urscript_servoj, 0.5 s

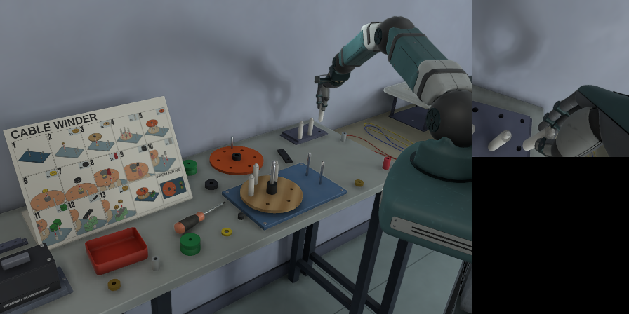R joints 53 71 54 19 0, 531 -598 126, 0 0 -100, 60 -80 0, 7, tips 16 34 124, 24 57 125, 6 55 125. Torso joints 792. Base. Camera 41 937 787, 42 -76 -49, -86 -50 3
servoj([0.9233, 1.2316, 0.9369, 0.3242, -0.0015])
rq_move(236)
set_thumb([0.016, 0.034, 0.124])
set_index([0.024, 0.057, 0.125])
set_middle([0.006, 0.055, 0.125])
set_torso([0.792])
set_base([0.000, 0.000, 0.0000])

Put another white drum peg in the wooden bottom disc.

servoj([0.8514, 0.8456, 1.4595, 0.1815, 0.0012])
rq_move(255)
set_thumb([0.017, 0.052, 0.117])
set_index([0.022, 0.047, 0.122])
set_middle([0.005, 0.046, 0.121])
